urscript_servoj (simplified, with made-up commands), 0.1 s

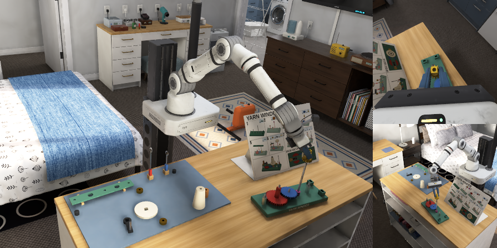R joints -2 45 75 43 49 -86, 766 144 1089, 27 52 -81, 89 -46 0, 19. Torso joints 594. Base. Camera 1436 -959 1811, -71 52 -47, 56 83 8
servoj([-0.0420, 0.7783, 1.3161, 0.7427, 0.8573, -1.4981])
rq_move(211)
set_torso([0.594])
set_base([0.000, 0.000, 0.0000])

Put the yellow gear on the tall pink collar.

servoj([-0.0421, 0.7857, 1.3183, 0.7484, 0.8502, -1.5066])
rq_move(255)
set_base([0.000, 0.000, -0.0004])
